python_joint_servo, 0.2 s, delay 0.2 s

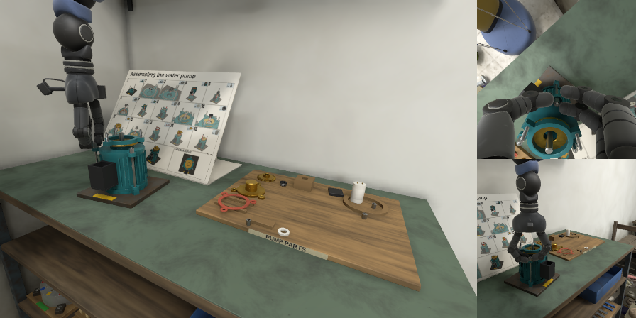R joints 88 20 -111 107 -70 -9 143, 641 3 129, 0 0 -100, 84 55 0, 9, tips 0 -16 159, 15 15 160, -15 15 160. Torso joints 891. Base. Camera 141 -498 303, 93 20 -30, 22 -97 4
arm.servo_j([1.532, 0.347, -1.939, 1.875, -1.216, -0.151, 2.502])
arm.gripper.move(0.009)
arm.move_thumb(0.000, -0.016, 0.159)
arm.move_index(0.015, 0.015, 0.160)
arm.move_middle(-0.015, 0.015, 0.160)
torso.move(0.891)
base.move(0.000, 0.000, 0.000)

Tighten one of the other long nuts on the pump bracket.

arm.servo_j([1.531, 0.346, -1.939, 1.872, -1.215, -0.152, 2.498])
arm.gripper.move(0.000)
arm.move_thumb(0.000, -0.011, 0.159)
arm.move_index(0.015, 0.011, 0.160)
arm.move_middle(-0.015, 0.010, 0.160)
